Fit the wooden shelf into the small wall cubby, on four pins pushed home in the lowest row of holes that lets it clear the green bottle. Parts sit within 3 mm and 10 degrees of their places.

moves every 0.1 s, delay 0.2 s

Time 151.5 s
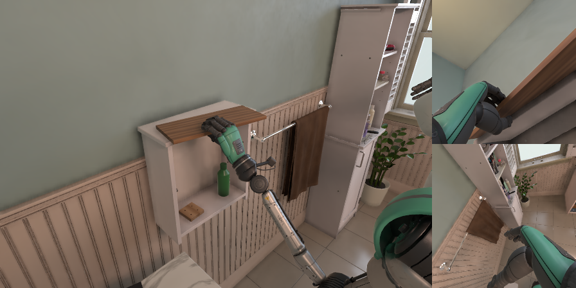C527 R678570482424557530559541569096t515488623i521606624m504606625r487607622l472604602e740581391 L492584435427500568499600499023t515472625i521434625m504434625r487434622l472432609e567658347

hold
hold
hold
hold
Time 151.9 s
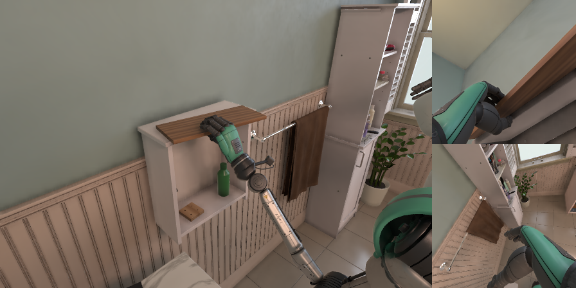C527 R678570482424557530559541569096t515488623i521606624m504606625r487607622l472604602e740581391 L491584435427500568499600499023t515472625i521434625m504434625r487434622l472432609e566657347

Lt500494500i500504500m500505500r500506500l501506500
hold
Li500504500m500505500r500506500
Lt500495500i500504500m500506500r500506499l500505500
Lt500495500i500504500m500505500r500506500l500505500
Lt500495500i500504500m500506500r500501500l500505500
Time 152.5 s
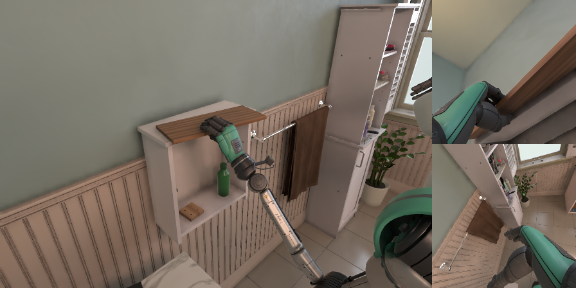C527 R678570482424557530559541569096t515488623i521606624m504606625r487607622l472604602e740581391 L491584435427500568499600499014t515467625i521438625m504438625r487439622l473437609e566658347

Lt500500499i500504500m500500499l500505500
Lt500497499i500501500m500502499r501502499l500503500
Lt501486495i500505498m501505497r501504499l500501500
Lt503475491i499510496m501508497r501504498l501502499
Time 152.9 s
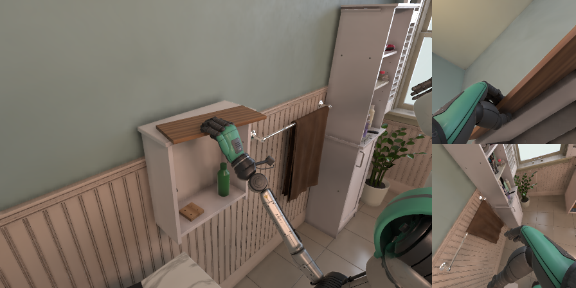C527 R678570482424557530559541569096t515488623i521606624m504606625r487607622l472604602e740581391 L491584435427500568499600499009t515466625i521441626m504441626r487441622l472442610e566657347

Lt504468486i499514494m501510496r500505498
hold
Lr500504498
hold
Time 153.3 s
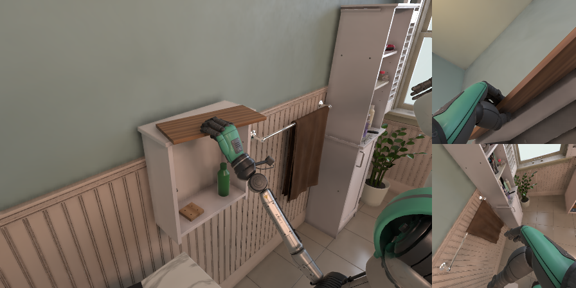C527 R678570482424557530559541569096t515488623i521606624m504606625r487607622l472604602e740581391 L491584435427500568499600498006t515464624i521442625m504442626r488442622l472443609e566658347

hold
L500498499
L501495498
L505491495
L510488490501499500500
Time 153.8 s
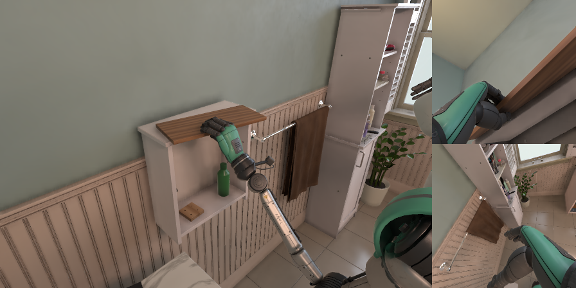C527 R678571482424557530559541569096t515488623i521606624m504606625r487607622l472604602e740581391 L491584435427501568499600498006t515464624i521442625m504442626r487442621l472443609e566658346

L517488485502497500500
L523489480503495500500
L529493476504493501500e525509492
L531497474504493501500e525510486
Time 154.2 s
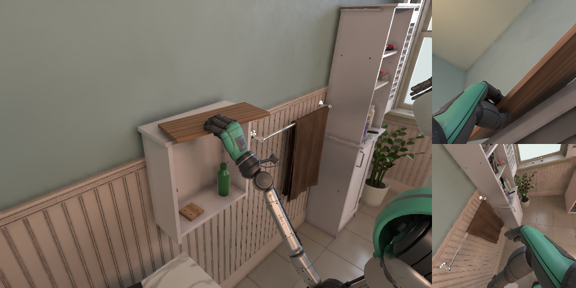C527 R677570482424557530559541569096t515488623i521606624m504606625r487607622l472604602e740581391 L495581432426500567499600499006t515464625i521442625m504443626r487443621l473444609e563658343

L528503476504493500500e524509482
L524510480504494499500e518507478
L518520486505496498500e507505471
L512530493506498497500e493503467
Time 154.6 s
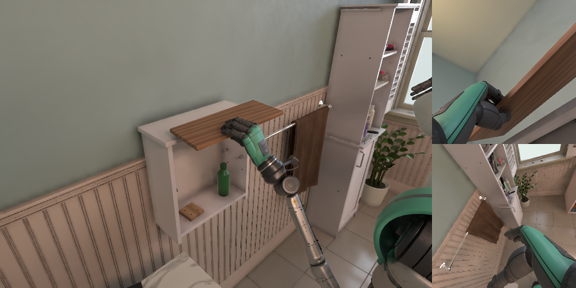C527 R678571482424557530559541569096t515488623i521606624m504606625r487607622l472604602e740581391 L507580421419497559498600503006t515464625i521442625m504443626r487443621l473444609e573662337

L506538499506499495500e483499467
L501542502507499493500e488498475
L499544502509499491500e499499486
L500543502510500490500e507501493
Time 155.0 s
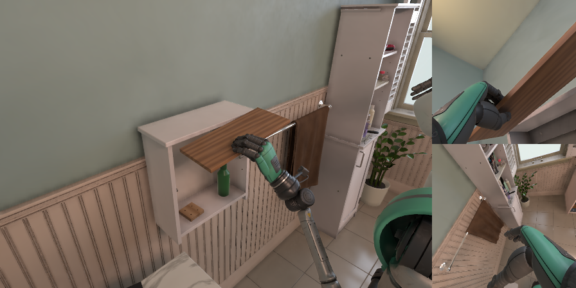C527 R678571482424557530559541569096t515488623i521606624m504606625r487607622l472604602e740581391 L513591417417496555503599511006t515464625i521442625m504443626r487443621l473444609e572663323

L500538502509500491500
L500531502508500493500e501500498
L500523502506500494500e495499498
L499515501503500496500e493499499
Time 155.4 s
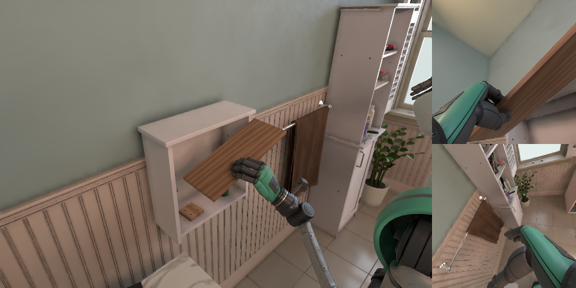C527 R678571482424557530559541569096t515488623i521606624m504606625r487607622l472604602e740581391 L513609418416500555515596523006t515464625i521442625m504443626r487443621l473444609e573663319

L500507500e496500500
L500501500501500499500e499500500
Lt503470486r501502499
hold
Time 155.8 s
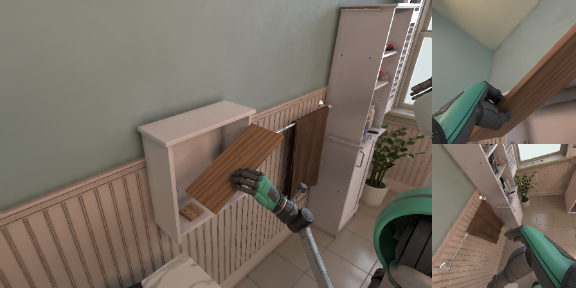C527 R678571482424557530559541569096t515488623i521606624m504606625r487607622l472604602e740581391 L513617418416502555521594528006t515464625i521442625m504443626r487443621l473444609e571663318

hold
hold
L499499501499500500500
L499498502498500500500
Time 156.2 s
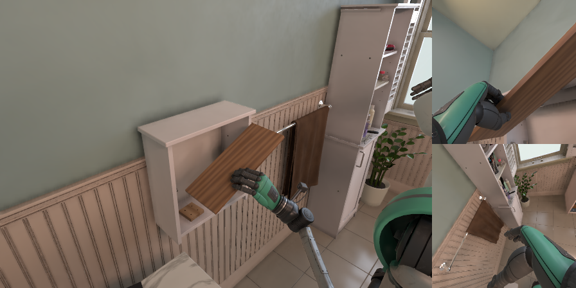C527 R678571482424557530559541569096t515488623i521606624m504606625r487607622l472604602e740581391 L513617418416502555522593529006t515464624i521442625m504443626r488442621l473444609e571663318

L497497504496501500500
L495497506495502500500
L491498509496502500500
L488499513497501500500
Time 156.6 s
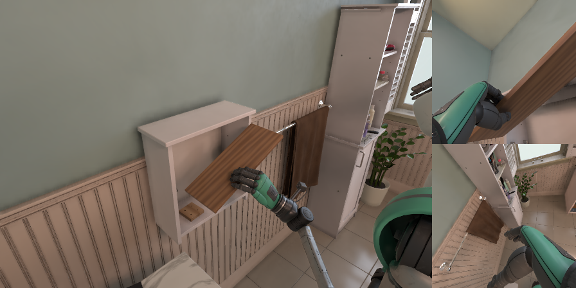C527 R678570482424557530559541569096t515488623i521606624m504606625r487607622l472604602e740581391 L512617419417505555522594525006t515464624i521442625m504443626r488442621l473444609e571663318

L484499517
L480498521
L477498525
L475499528500501500500e474489523
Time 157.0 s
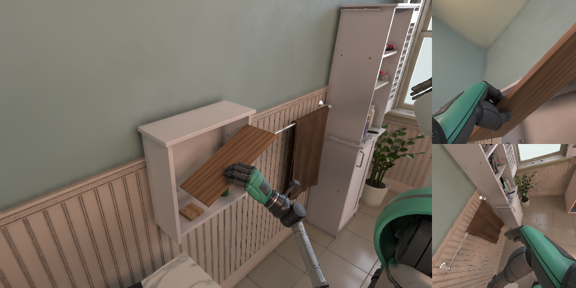C527 R678570482424557530559541569096t515488623i521606624m504606625r487607622l472604602e740581391 L507617425418508556522596520006t515464624i521442625m504443626r488442621l473444609e568662323

L474499529e472487523
L473499528
L475502526499500501500
L479505523497500503500
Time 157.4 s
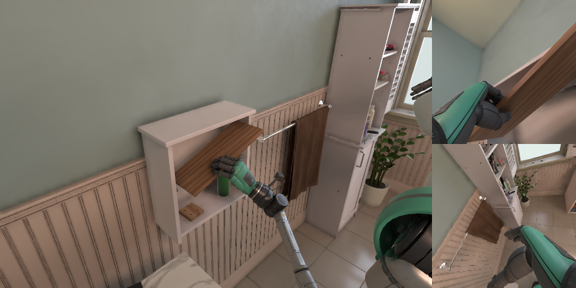C527 R678570482424557530559541569096t515488623i521606624m504606625r487607622l472604602e740581391 L496616436418507557522596519006t515464624i521442625m504443626r488442621l473444609e558658333

L484512518495500506500
L488517512492500509500
L491521507491500510500
L493521505491500510500
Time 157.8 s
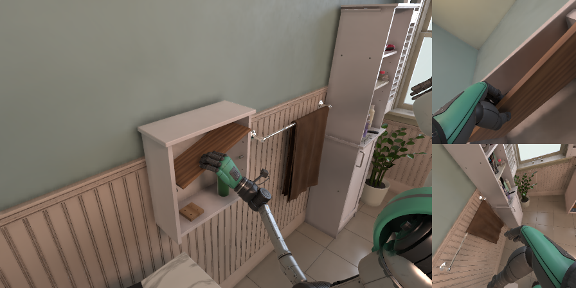C527 R678571482424557530559541569096t515488623i521606624m504606625r487607622l472604602e740581391 L487619446417506556517597515006t515463624i521442625m504443626r488442621l473444609e552653342

L495515504493500508500
L497509503495500505500r500501500l501502499
L499504501
hold
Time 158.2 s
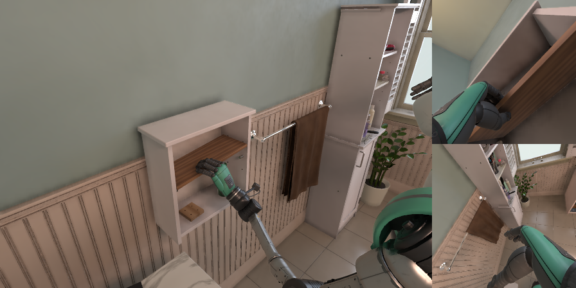C527 R678570482424557530559541569096t515488623i521606624m504606625r487607622l472604602e740581391 L483628449417502555503600502006t515464624i521442625m504443626r488442621l473443609e547650341

hold
hold
L500502500500500501500
L500505499499500503500
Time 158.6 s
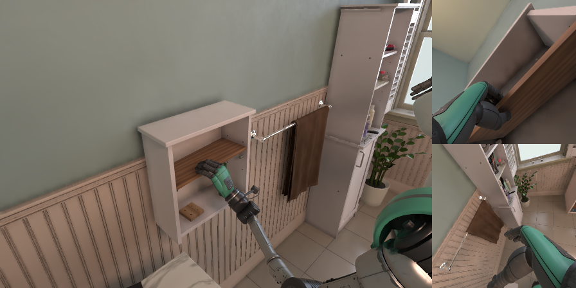C527 R678571482424557530559541569096t515488623i521606624m504606625r487607622l472604602e740581391 L483629449417501555502600500006t515463624i521442625m504442626r488442622l473443609e546650341

L499508499498500504500
L499509499498500505500
L499508499498500504500
L500505500498500503500
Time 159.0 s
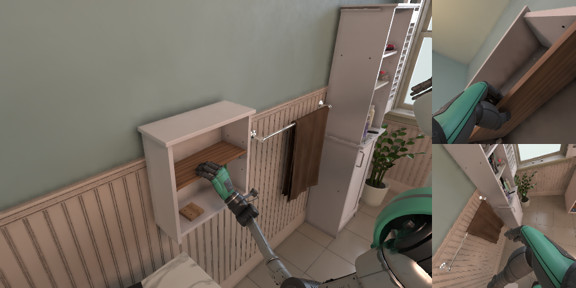C527 R678571482424557530559541569096t515488623i521606624m504606625r487607622l472604602e740581391 L483631449417500556498600498006t515463624i521442625m504442626r488442622l473443609e546650341

L500502500
Lt502471487i500515494r500503499l501501500
hold
hold
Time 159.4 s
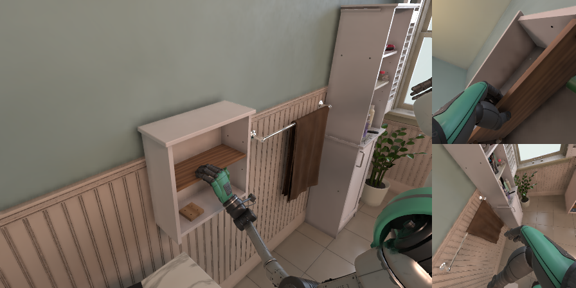C527 R678570482424557530559541569096t515488623i521606624m504606625r487607622l472604602e740581391 L482633449417497555493600495006t515463624i521441625m504442626r488442622l473444609e545649341

Lt500485495i499508497m500505498r500501500l500501500
Lt499500500i499500500m500501500r500499500l499500500
L500500500t500501500i499499500m500499500l500499500
L500499500t500501500i499499500m500498500r500498500l500498500
Lt500502499i500498499m500498499r500498500l500498500
Li500497500m500497500r500497500l500497500
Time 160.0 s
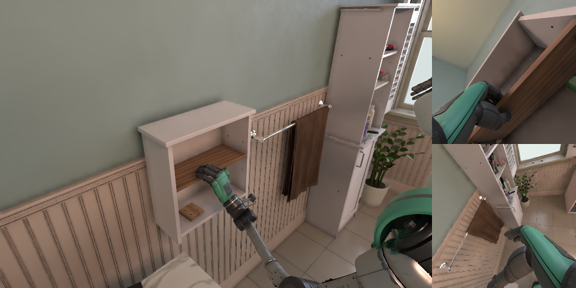C527 R678571482424557530559541569096t515488623i521606624m504606625r487607622l472604602e740581391 L483633449417497555493600495009t515464625i521440626m504441626r487441622l473443609e545649341

L500498500t500509500i500491500m500492500r500492500l500493500
Lt500514500i500487500m500488499r500491500l499487500
L503499497t500518500i500483500m500484499r500485500l498482500
L506500494t500518500i500482500m500483499r500482500l499481500
